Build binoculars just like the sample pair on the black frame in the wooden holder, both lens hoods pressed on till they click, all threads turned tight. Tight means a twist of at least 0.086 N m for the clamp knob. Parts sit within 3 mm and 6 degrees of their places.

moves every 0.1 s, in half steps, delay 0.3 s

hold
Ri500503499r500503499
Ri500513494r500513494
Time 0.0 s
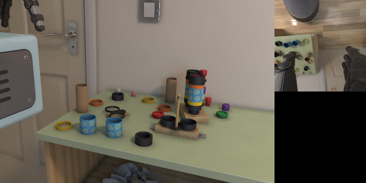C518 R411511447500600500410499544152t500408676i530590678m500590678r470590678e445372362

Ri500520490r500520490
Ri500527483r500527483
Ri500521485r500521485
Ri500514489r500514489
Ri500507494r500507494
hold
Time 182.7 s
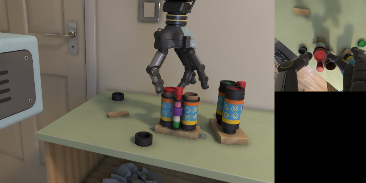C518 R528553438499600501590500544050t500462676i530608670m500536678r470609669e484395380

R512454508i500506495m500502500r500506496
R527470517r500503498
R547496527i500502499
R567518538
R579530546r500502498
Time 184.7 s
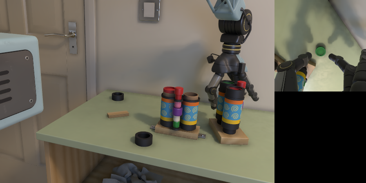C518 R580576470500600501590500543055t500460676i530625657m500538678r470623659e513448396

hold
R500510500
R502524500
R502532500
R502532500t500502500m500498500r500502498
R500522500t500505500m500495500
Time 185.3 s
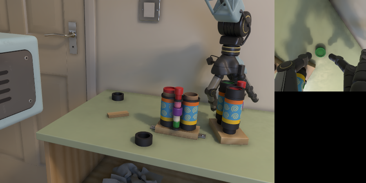C518 R580577470500600501590499543055t500460676i530625657m500538678r470623659e513449396

R500512500
R500506500t500505500m500495500
Rt500505500m500495500
Rt500505500m500495500
Rt500505500m500495500
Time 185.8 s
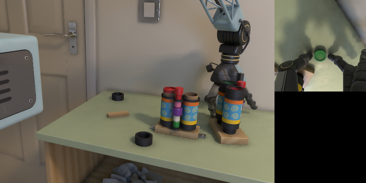C518 R581584470500600501590499543048t500463676i530625657m500535678r470622659e514454397

Rt500501500m500498500
Rt500504499i500498502m500494498r500501499
R500498500t500506498i500493506m500491497r500496503
R500486500i500492506r500492506
R498468500500498500500t500507498i500492506m500491498r500492506
R488444498500490500500i500492506r500495503
R474426497500480500500i500492505r500499501
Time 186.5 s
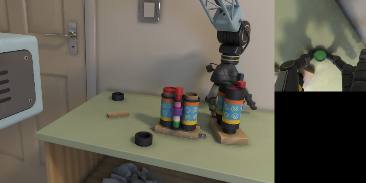C518 R581584470500600501590500543039t500467676i530623659m500529678r470620661e514454397

R452418487500466500500i500492505r500501499
R435420476498454500500t500506499i500492505
R425426464498448500500i500492505r500502499
R423434454498448500500i500492505
R424440442498448502500i500492504
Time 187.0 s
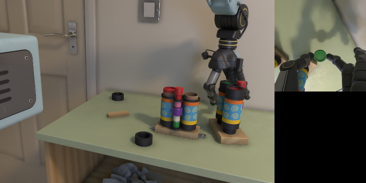C518 R575570469500600502583499556038t500468676i530609669m500530678r470606671e511439395

R428444434498446502500
R432448428498446502500
R436454422498448502500i500497501
R447462416498452502500
R457474417498458502500
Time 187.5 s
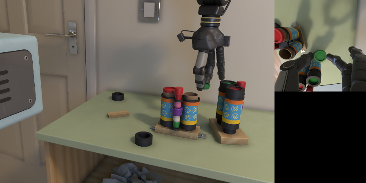C518 R556553456501600502547498588038t500468676i530597675m500530678r470606671e502411383

R474494431498472502500
R484514450498486502500
R495526474498494502500
R500528488
R502520496
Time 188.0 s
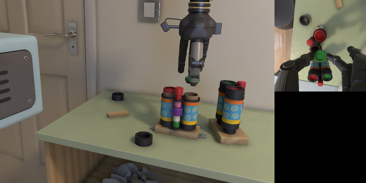C518 R543544436501600502510498600038t500468676i530595676m500530678r470607671e499393367

hold
hold
hold
R500500500500500502500
R502502502500500512500
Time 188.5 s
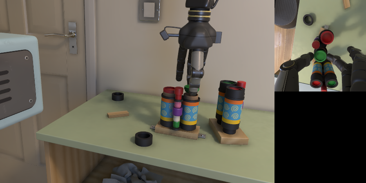C518 R542550432500600501507499600038t500468676i530595676m500530678r470607671e501394367

R506506502501500524500
R508508500503500532500
R508508500503500530500
R504506500503500518500
R500506500
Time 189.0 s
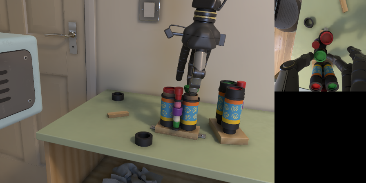C518 R543550432489599501507500600038t500468676i530595676m500530678r470607671e506397365

R500504500500500502500
R504502498
R504502500500500498500
R500500500500500492500
R496500500500500484500
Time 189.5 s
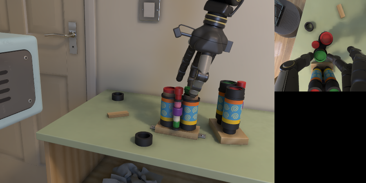C518 R543552432478598502507500600038t500468676i530595676m500530678r470607671e515403362

R494500500499500478500
R492504502497500478500
R492502502497500480500t500504499m500493498r500501499
R494504500500500486500t500501500m500498500r500501500
R496502500500500490500t500499500m500501500r500501500
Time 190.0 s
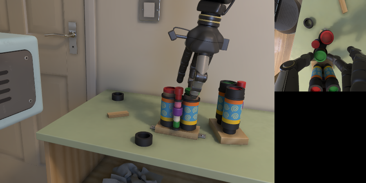C518 R543552432489599502507499600038t500468676i530595676m500530678r470607671e510400364

hold
Rt500499500m500501500
Rt500499500
Rt500497500m500503500
Rt500495500i500510495m500505500r500507495
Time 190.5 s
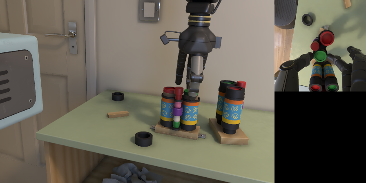C518 R542553433499600501507499600041t500467676i530595676m500531678r470607671e502397369

Ri500519489m500504500
Ri500520488r500513490
R500494500i500518488r500511492
R500480500i500512491
R500462500t500498500i500508494m500502500
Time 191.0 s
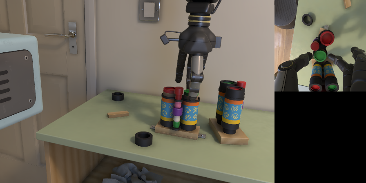C518 R542553433499600501507499600050t500462676i530607669m500536678r470609670e502397369

R498444500t500494500m500506500r500505496
R492438508500498500500i500502498r500505496
R483446523500496500500r500505496
R469464543500492500500i500501499r500505496
R454486563498484500500i500503497
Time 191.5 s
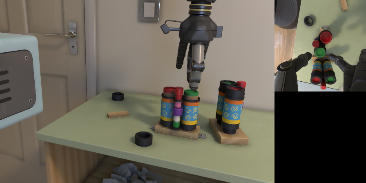C518 R542544433499600501507499600057t500459676i530624657m500539678r470619662e500393366

R442504576498478500500
R436518582500476500500i500504496r500502498
R436526582500474500500
R436530582500472500500i500503497
R437532586502472500500
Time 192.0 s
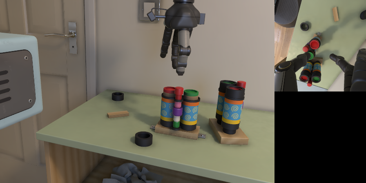C518 R531539447499600500494500600062t500456676i530621660m500542678r470623659e494392369

R437534584502472500500
R436536582502472500500i500503497
R438538582502472498500
R440538580502472498500i500503497
R438538580502474500500i500503497
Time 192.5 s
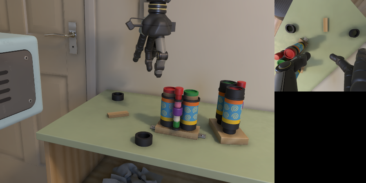C518 R514547469499600500469500595062t500456676i530620661m500542678r470623659e491402383

R438540580502474500500i500503497
R438544580502472500500i500503497
R440546578502472498500i500503497
R440548576502474498500i500504496
R446550572502478500500
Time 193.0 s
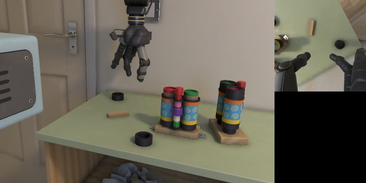C518 R498557490499600500446500584062t500456676i530617663m500542678r470623659e485417398

R456554557502486500500i500506495
R469552541502492500500
R485540520
R496526506i500505496
R502512500i500505496
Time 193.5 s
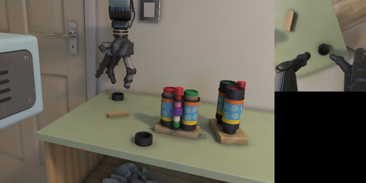C518 R484570508500600500431500573062t500456676i530617664m500542678r470623659e478436411

R500504498502500500500i500505496
R500500500i500504496
hold
hold
R502514500
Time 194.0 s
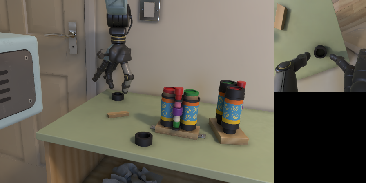C518 R482575509500600500431499572062t500456676i530622659m500542678r470623659e477442413

R502526500
R500534500
R500530500t500502500m500498500r500502498
R500524500t500505500m500495500
R500516500t500505500m500495500
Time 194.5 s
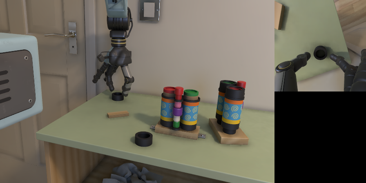C518 R483579509500600501431499572062t500456676i530624657m500542678r470623659e477444414

Rt500505500m500495500
Rt500505500m500495500
Rt500505500m500495500
R500500500t500506500m500495500
Rt500501500m500499500
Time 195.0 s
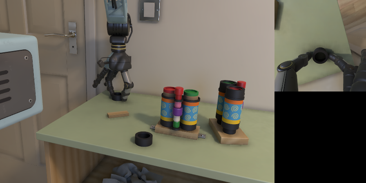C518 R483583510500600501431499572052t500461676i530624657m500536678r470622660e477448415

Rt500503499i500498502m500494498r500501499
R500498498t500504499i500493506m500491498r500497502
R500486498i500493506r500494505
R504470496t500506498i500492506r500494505
R513452482500506500500i500492506r500497503
R525442461500514500500i500492506r500497502
